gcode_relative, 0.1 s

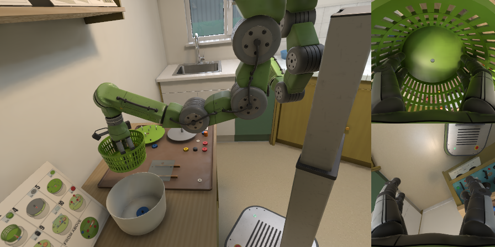R 250 -384 138, 0 0 -100, 0 100 0, 126, tips 18 -74 147, 18 74 147, -18 74 147, -18 -74 147. L 497 428 177, 2 0 -100, 96 -29 2, 112, tips 18 63 148, 18 -65 148, -18 -65 147, -18 63 148. Base. Camera -131 739 647, 59 -65 -49, -78 -62 -12

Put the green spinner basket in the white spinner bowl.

T2 G91 G1 X-24.1 Y13.9 Z3.9 A0.0 B0.0 C0.0 S126.1
T2 M100 (ring) 0.0 0.9 -0.4
